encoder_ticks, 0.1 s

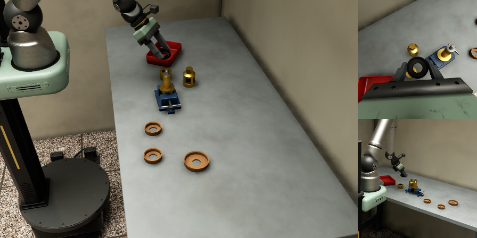R joints 3 26 16 139 -118 34 -28, 489 -7 138, 55 -31 -78, -50 -87 0, 55. Torso joints 550. Camera 306 -1209 833, 15 75 -64, 98 -20 0
2084,2347,2225,3625,711,2438,1728,55,550

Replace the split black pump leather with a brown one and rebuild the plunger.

2024,2392,2254,3601,736,2479,1735,55,550
